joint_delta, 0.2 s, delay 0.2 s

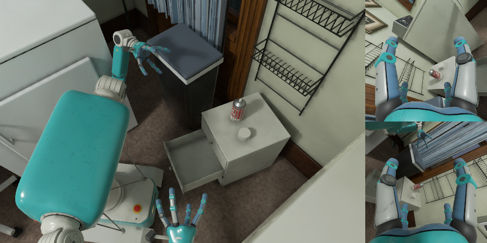R joints 54 40 4 120 119 -72 41, 436 -118 622, -13 99 -7, 94 14 30, 126, tips 0 -73 123, 72 0 123, 0 72 123, -72 0 123. L joints 2 29 95 135 -50 90 -120, 260 446 612, 82 -56 -7, -57 -81 -12, 126, tips 0 73 123, 73 0 123, 0 -73 123, -73 0 123. Torso joints 60. Camera 500 -303 1369, -11 52 -85, 99 13 -5

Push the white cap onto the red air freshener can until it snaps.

R493504491494505505493500 L509499497500490513508500 T512
